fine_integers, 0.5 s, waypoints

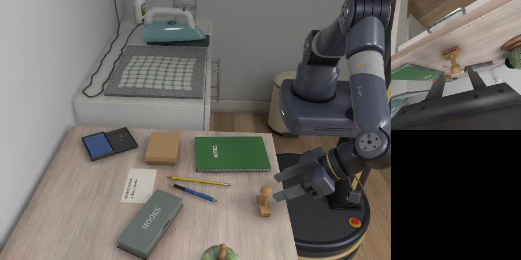R 269 557 835, 75 -13 -65, 17 99 1, 56. Camera 445 1165 1434, 3 -81 -59, -100 -5 1
26860,55693,83509,2001,22646,-818,5553

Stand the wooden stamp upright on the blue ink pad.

30206,55055,80779,1862,22596,-878,5553
